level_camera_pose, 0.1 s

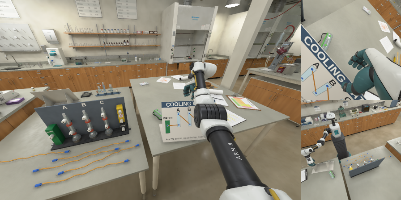R 283 351 647, 5 99 -12, -37 13 92, 50, tips 15 14 124, 21 79 125, 4 79 125, -12 80 122, -28 82 110. Base. Head -16 30. Camera 806, 0 51 86, 100 0 0
R571588412505599488463513592050t500500500i500500500m500500500r500500500l500500500 B500500500 E500500

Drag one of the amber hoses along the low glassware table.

R571588411505599488463513592050i500501500r500500499
